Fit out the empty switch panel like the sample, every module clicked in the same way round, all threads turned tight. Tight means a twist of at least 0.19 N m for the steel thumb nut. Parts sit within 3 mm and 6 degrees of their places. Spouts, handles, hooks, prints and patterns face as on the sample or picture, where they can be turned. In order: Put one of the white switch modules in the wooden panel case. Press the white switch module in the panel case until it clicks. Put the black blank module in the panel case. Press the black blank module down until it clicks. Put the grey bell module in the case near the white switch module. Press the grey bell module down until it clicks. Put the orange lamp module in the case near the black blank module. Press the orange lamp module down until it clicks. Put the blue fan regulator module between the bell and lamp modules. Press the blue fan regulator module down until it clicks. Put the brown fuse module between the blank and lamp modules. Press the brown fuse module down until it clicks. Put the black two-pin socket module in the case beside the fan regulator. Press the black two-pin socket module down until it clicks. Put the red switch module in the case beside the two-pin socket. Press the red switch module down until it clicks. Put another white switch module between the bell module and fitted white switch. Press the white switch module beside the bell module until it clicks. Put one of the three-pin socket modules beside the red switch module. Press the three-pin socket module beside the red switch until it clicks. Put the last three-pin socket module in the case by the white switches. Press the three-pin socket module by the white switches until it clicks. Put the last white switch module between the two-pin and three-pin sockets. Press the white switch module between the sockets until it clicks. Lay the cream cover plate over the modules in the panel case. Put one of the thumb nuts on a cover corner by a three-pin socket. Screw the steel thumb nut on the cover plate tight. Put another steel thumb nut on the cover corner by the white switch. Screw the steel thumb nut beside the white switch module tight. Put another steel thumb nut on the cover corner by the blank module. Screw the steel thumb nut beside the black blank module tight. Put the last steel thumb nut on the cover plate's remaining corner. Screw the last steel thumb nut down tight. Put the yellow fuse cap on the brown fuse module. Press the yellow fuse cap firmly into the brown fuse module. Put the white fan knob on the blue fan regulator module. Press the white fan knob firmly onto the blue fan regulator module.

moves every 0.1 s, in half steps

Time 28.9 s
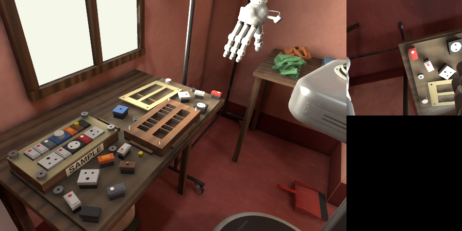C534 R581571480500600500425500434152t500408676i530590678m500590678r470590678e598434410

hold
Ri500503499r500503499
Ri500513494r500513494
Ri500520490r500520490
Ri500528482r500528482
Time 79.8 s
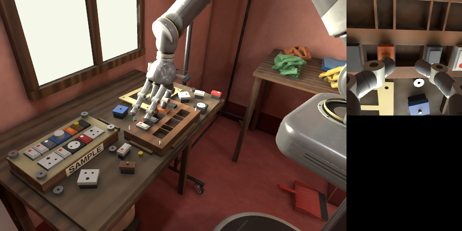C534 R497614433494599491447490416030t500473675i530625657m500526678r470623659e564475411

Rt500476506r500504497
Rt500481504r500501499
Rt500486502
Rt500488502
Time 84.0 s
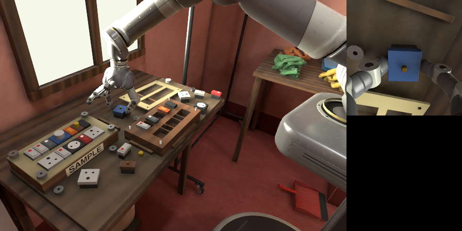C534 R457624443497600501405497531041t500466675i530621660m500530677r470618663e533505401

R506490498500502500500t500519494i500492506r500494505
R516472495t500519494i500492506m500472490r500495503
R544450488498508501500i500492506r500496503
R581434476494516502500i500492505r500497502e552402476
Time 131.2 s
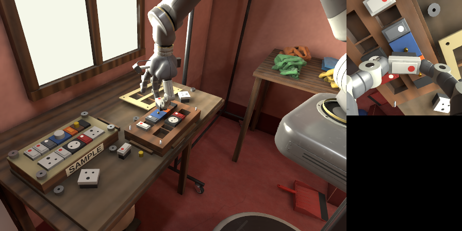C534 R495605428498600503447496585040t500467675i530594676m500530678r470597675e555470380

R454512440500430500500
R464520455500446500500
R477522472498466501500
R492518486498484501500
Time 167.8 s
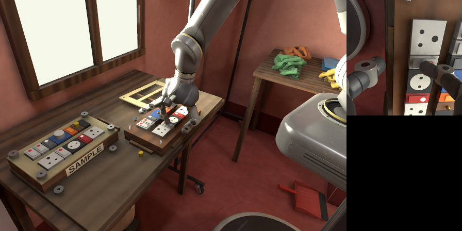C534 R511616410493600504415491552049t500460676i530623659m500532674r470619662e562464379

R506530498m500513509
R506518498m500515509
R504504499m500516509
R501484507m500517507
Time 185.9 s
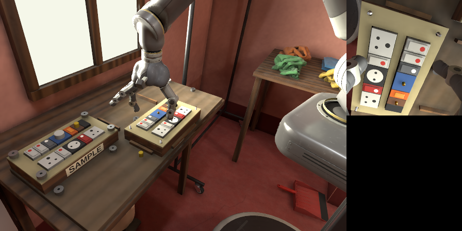C534 R489604411500600500404501529094t500434676i530624657m500551678r470625657e556469380

R461500457500476500500t500509500m500488500
R459500456500476500500t500509500m500488500
R458500451500474500500t500510500m500488500
R457500450500472500500t500510500m500488500
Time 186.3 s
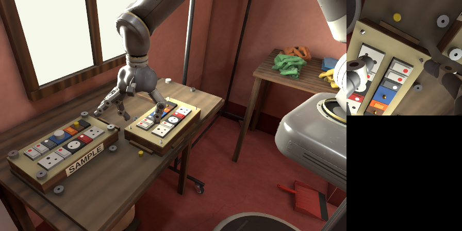C534 R480604400501600500401501510070t500444676i530624657m500538678r470625657e552472377

R454500450498472501500t500509500m500488500
R453500448498472501500t500511500m500495500
R453500448501472502500t500512500m500495500
R452500446501472502500t500512500m500497500
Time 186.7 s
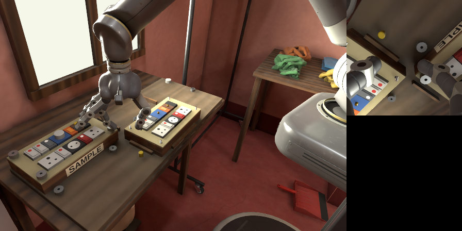C534 R469604389501600500401501488050t500456676i530624657m500529678r470625657e547476374

R453500445500470500500t500512500
R453500448500470500500t500513500
R453500448498470501500t500503499i500499501m500496499r500499501
R455500447498472501500t500505498i500495504m500490497r500495504
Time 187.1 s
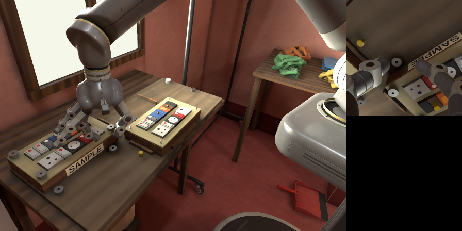C534 R459604377501600500406501466036t500466676i530624657m500526678r470624657e542481371

R456498448500472503500t500503499i500501500m500498499r500501500
R456500451501472502500t500508498i500498502m500494498r500498502
R456500451500474500500t500502501i500503498m500506502r500503498
R458500454500476500500t500502501
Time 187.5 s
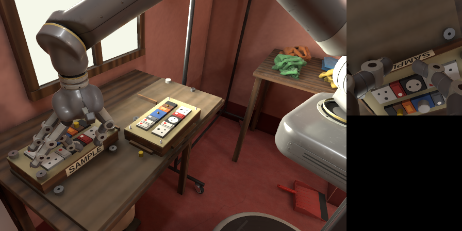C534 R449604366501600500415501447029t500471675i530624658m500523677r470624658e536488368

R462500456498476501500
R463500458498476501500
R464500462500478503500
R468500464501480502500
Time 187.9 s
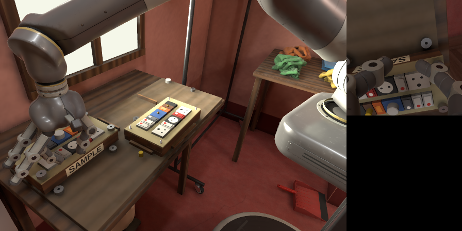C534 R441604358500600500425500434033t500471676i530625657m500527678r470625657e532496365

R471500467500482500500
R475510472498486501500
R478524476498488501500
R481538479500488500500
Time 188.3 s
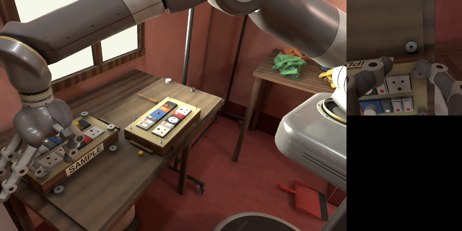C534 R435608351501600500434500425033t500471676i530625657m500527678r470625657e528503362

R483548483501490502500
R490544488500494503500
R495530494498496501500
R497514500
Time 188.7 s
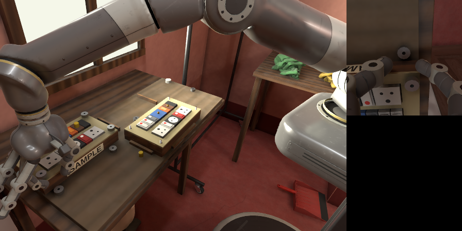C534 R433615348500600500437500422033t500471676i530625657m500527678r470625657e525511361

hold
hold
hold
hold
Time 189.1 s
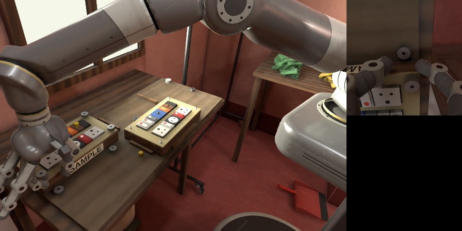C534 R433616349500600500437500422033t500471676i530625657m500527678r470625657e525512361

R500508500
R501516502
R501524502
R501530502
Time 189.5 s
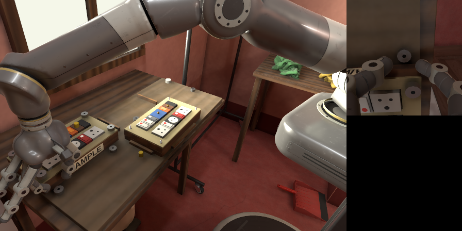C534 R433620349500600500437500422033t500471676i530625657m500527678r470625657e524513361

R501534502
R500534500
R500526500
R500518500
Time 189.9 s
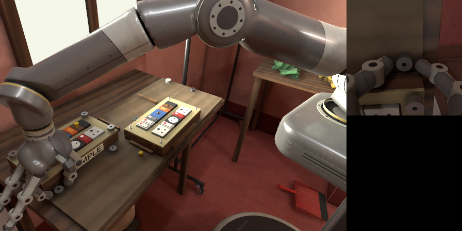C534 R433627349500600500437500422033t500471676i530625657m500527678r470625657e523517361

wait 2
R500500500
hold
Rt500505500m500495500
hold
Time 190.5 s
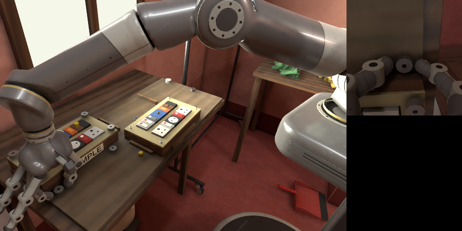C534 R433628349500600500437500422032t500471676i530625657m500526678r470625657e523518361

Rt500506500m500494500
Rt500501500m500499500
Rt500504499i500499501m500494498r500499501
Rt500506498i500495504m500490497r500495504
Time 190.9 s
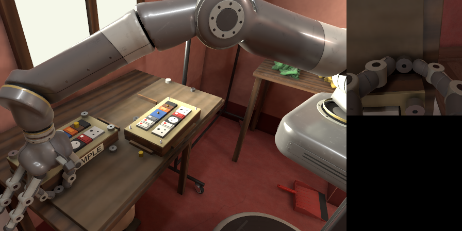C534 R433628349500600500437500422022t500476676i530625657m500521678r470624657e523518361

Rt500508497i500491507m500488496r500492507
R501498502i500492507r500492506
R501492502t500508497i500492506m500489496r500492506
R507478505i500492506r500492506
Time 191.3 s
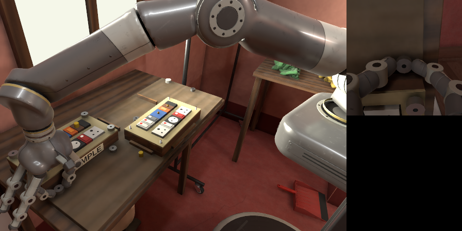C534 R433626349500600500437500422020t500477675i530614666m500520678r470614665e523517361

R519464511i500492506r500492505e514456499
R540444524i500497502r500492505
R559430535r500492505
R577432551r500492505
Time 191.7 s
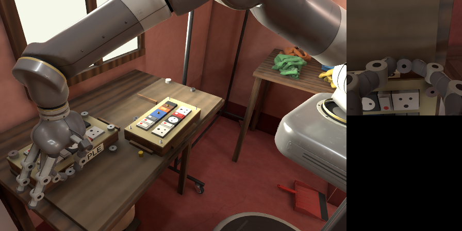C534 R441616354499600500437499422020t500477675i530607671m500520678r470606671e529501363

R592446560i500499500r500492504
R602468567i500498501r500495503
R610488570i500497502r500497501
R615498572500498497500t500507498i500495503r500497501
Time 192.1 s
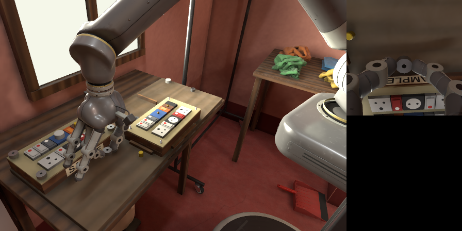C534 R466608370499600500438499422020t500477675i530606672m500520678r470599675e543480371

R613500571
R608500567i500498501r500497501
R601500565i500499500r500498501
R588502558
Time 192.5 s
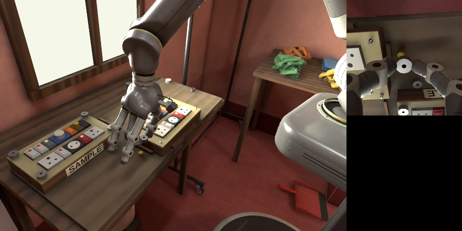C534 R489608385499600500438499421020t500477675i530602674m500520678r470595676e556469379

R574506548i500498501
R553510534i500496502
R533508522502498499500
R516506510
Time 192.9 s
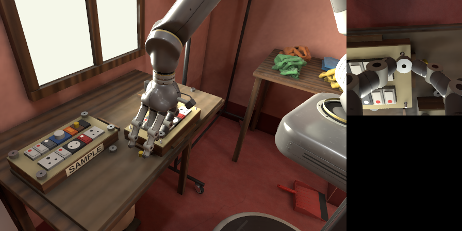C534 R499610391499600500439500421020t500477675i530598675m500520678r470595676e562465383

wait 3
R500500500
hold
hold
R500502500
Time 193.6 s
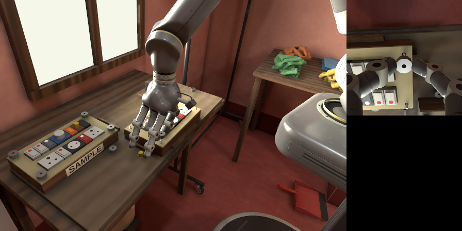C534 R499610391500600500439500421020t500477675i530598675m500520678r470595676e562465383

R500504500497500500500
R500508500496500501500
R500512500
R500512500498500501500
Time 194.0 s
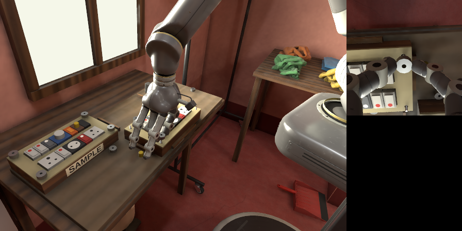C534 R499612391500600498439498421020t500477675i530598675m500520678r470595676e561466384

R500512500
R501512502e492504496
R501512502
R500508500
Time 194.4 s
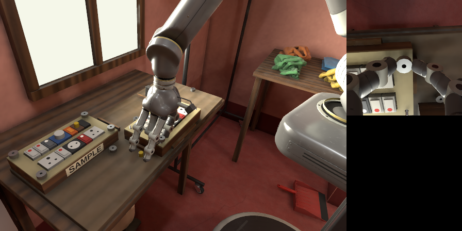C534 R499615392499600498439498421020t500477675i530598675m500520678r470595676e559467384

R500506500
hold
hold
hold
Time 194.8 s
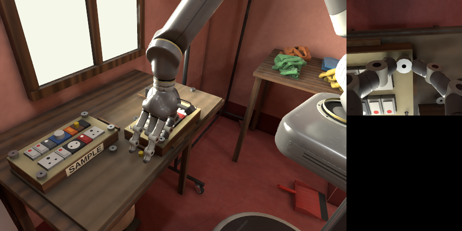C534 R499616391499600498439498421020t500477675i530598675m500520678r470595676e559468384

R500498500500498500500t500506498i500499500m500492497
R500496500503492500500t500502499m500497499
R500492500506472501500t500499500i500501500m500501500
R502486499507452499500t500498500i500501500m500502500
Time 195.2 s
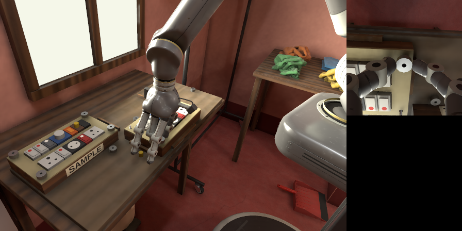C534 R500615391499600500451500413023t500476676i530598675m500522678r470595676e559467384

R502486499509426498500t500498500
R497492500509404495500i500501499m500502500r500502499
R499502498509396492500i500514492m500502500r500515492
R500506500509398492500t500499500i500516490r500517491
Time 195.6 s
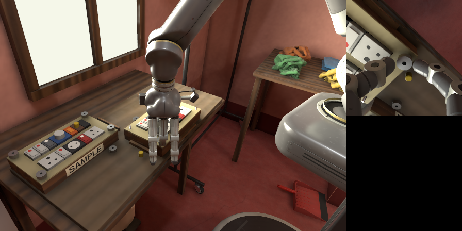C534 R499614391500600506511506401026t500474676i530601674m500523678r470598675e560467386

R500508500508418494500i500516490r500520488
R500506497505442493500i500511491r500516489
R499504498502468496500t500499500i500511491r500512491
Ri500505495r500508493
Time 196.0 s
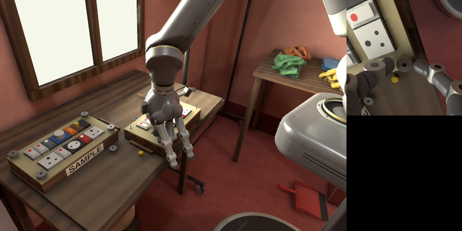C534 R499615391501599510556508418027t500474676i530617663m500524678r470621660e559468388

Ri500509492
Rr500503497
Rt500504500i500507494m500496500
Rm500495500
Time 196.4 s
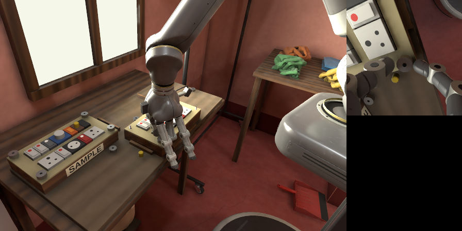C534 R499615391501599510556508417025t500475676i530623659m500523678r470621660e559468388

R503500500501502502500t500504500
Rt500504500i500501499m500500501
R500500500500502500500t500501500m500497499r500503497
R498500501500504500500t500504498i500497502m500492497r500501499
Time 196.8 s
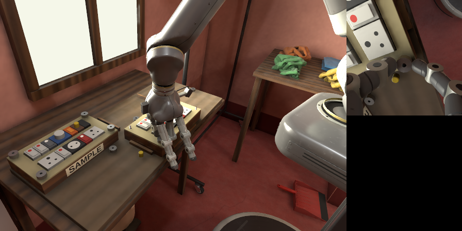C534 R499615391500599511554509416021t500477676i530624657m500521678r470621660e559468387

R500500500500508500500t500507497i500493506m500486495r500497503e498500491
R500500500500526503500t500508497i500493506m500486495r500493505e499498486
R500498500499550506500t500509497i500492506m500486495r500492506
R500498500500580510500i500492506r500492506
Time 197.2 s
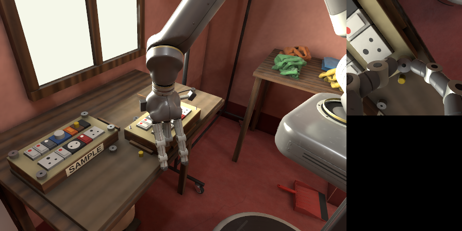C534 R499615391500599510528510405018t500478675i530616664m500519678r470614666e559468385

R500500500502604512500i500492506r500492505
R500500500500612510500i500492505r500492505
R500500500499614511500i500492505
R501500502500614513500i500492505r500493504
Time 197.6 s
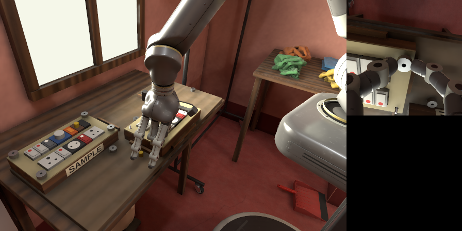C534 R499615391500599510445509417017t500479675i530606671m500519678r470606671e558467378

R501500502502614512500i500492505e495500455
R501500502502614512500
R500500500500614513500i500496502r500496502
R500500500500614513500
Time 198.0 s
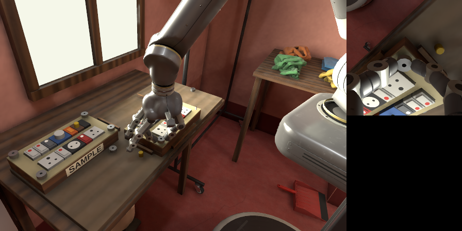C534 R499615391500599511402503478017t500479675i530600675m500519678r470600674e557468369

R501500502500614513500
R500500500500614513500t500507498i500499500m500485494r500498501
R500500500502614512500
R500500500502614512500i500498501r500498501e491510448
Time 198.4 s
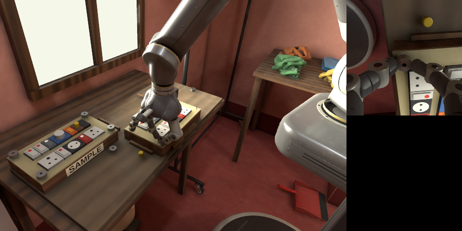C534 R499615391501599510428493570018t500479675i530598675m500520678r470598675e556469360

R500500500502612512500i500497501
R501502502501614514500
R501502502501614514500
R500502500502612512500
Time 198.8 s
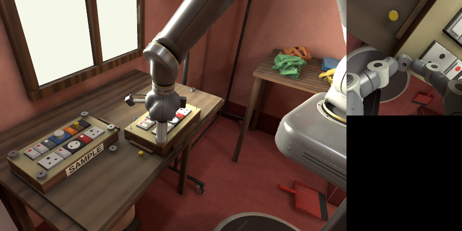C534 R499615391500599510508490599017t500479675i530595676m500519678r470597676e554472349

R500502500502612512500
R500502500502614512500e492530439
R501502502502614512500
R500502500502614512500
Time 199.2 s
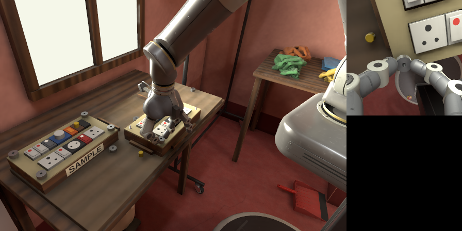C534 R499615391500599511575493565017t500479675i530595676m500519678r470597676e553478337

R500504500500614513500
R500502500500614513500
R500502500502610512500
R500504500502590509500
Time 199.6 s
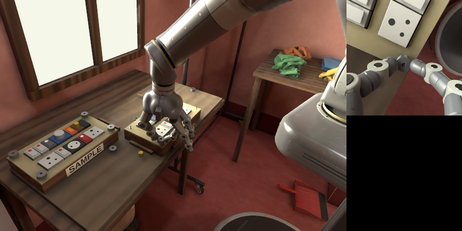C534 R499615391500599511597502476017t500479675i530595676m500519677r470597676e551487324

R500504500501562507500
R498502501500532503500
R500502500500510500500
hold
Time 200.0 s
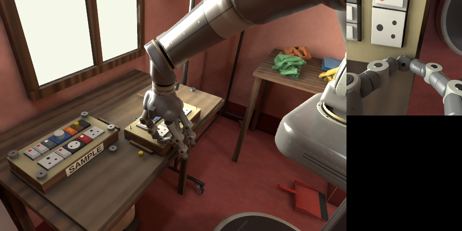C534 R499615391500599511589505455016t500479675i530595676m500518677r470597676e551491320

hold
R498502501500494500500t500504499m500493498
R498500501499488498500t500501500m500499500
R500496500499470496500t500498500m500501500
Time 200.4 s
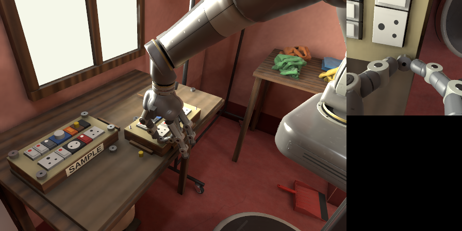C534 R499614391500599510592504461018t500479675i530595676m500520678r470597676e551490320

R500492500501446494500t500497500m500502500
R501492502501418492500t500496500m500502499
R501492502498396488500
R500496500499386486500t500497500i500513493m500503500r500513493
